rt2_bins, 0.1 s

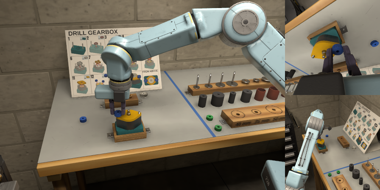R 674 -88 101, 0 0 -100, 99 16 0, 23. Base. Camera 505 486 506, 15 -85 -50, -98 -18 1

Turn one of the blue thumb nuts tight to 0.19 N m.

0 128 130 128 128 128 88 254 128 128 128
